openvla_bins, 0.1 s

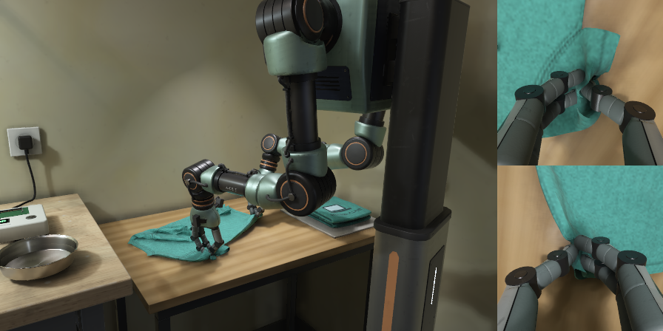R 24 157 1339, -27 96 0, -71 -20 67, 0, tips 0 -10 146, 12 2 146, -12 4 146. L -112 237 1108, 5 90 43, 83 20 -51, 0, tips 0 8 145, 12 -3 147, -12 -5 145. Base. Camera 520, 1 -97 -24

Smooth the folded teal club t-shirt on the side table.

128 128 128 128 128 128 0 128 128 128 128 128 128 128 128 128 128 123 128 129 130 126 0 128 128 128 128 128 128 128 128 128 128 128 128
